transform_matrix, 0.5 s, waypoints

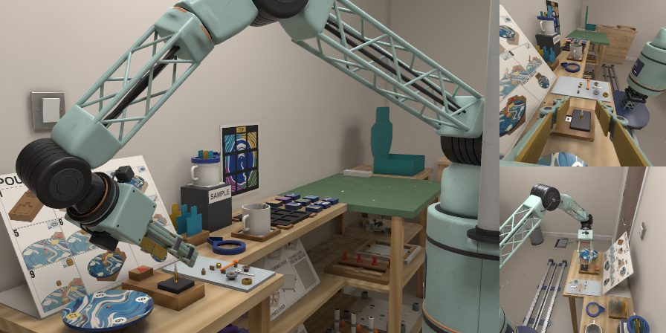R 529 547 904, 5 -80 -60, -100 -4 -2, 67. Camera -109 1240 1212, 54 -83 -14, -84 -54 -1
matrix: 0.005 -0.999 0.046 0.529 -0.602 -0.040 -0.797 0.547 0.798 -0.024 -0.602 0.904; gripper: 0.067

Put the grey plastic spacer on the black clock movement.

matrix: 0.153 -0.837 0.525 0.506 -0.462 -0.530 -0.711 0.489 0.873 -0.134 -0.468 0.919; gripper: 0.042
